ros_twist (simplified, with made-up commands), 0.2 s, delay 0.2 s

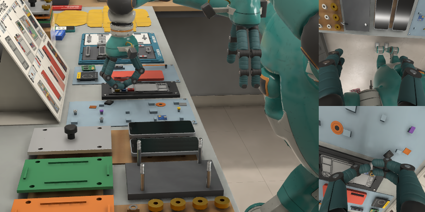R 511 -142 28, 0 0 -100, 93 37 0, 2, tips 0 -11 130, 12 8 131, -12 8 131. L 293 228 200, 0 0 -100, 0 -100 0, 126, tips 0 75 145, 12 -74 147, -12 -74 147. Base. Camera 561 1205 526, -10 -92 -38, -99 11 1

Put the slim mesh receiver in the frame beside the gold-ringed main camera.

right_twist: {linear: {x: 0.033, y: -0.099, z: -0.032}, angular: {x: 0.00, y: 0.01, z: -0.63}}
right_gripper: {position: 0.000}
right_thumb: {thumb_x: 0.000, thumb_y: 0.000, thumb_z: 0.000}
right_index: {index_x: 0.000, index_y: 0.000, index_z: 0.000}
right_middle: {middle_x: 0.000, middle_y: 0.000, middle_z: 0.000}
left_twist: {linear: {x: 0.000, y: 0.000, z: 0.000}, angular: {x: 0.00, y: 0.00, z: 0.00}}
left_gripper: {position: 0.126}
left_thumb: {thumb_x: 0.000, thumb_y: 0.000, thumb_z: 0.000}
left_index: {index_x: 0.000, index_y: 0.000, index_z: 0.000}
left_middle: {middle_x: 0.000, middle_y: 0.000, middle_z: 0.000}
cmd_vel: {linear: {x: 0.000, y: 0.000}, angular: {z: 0.00}}
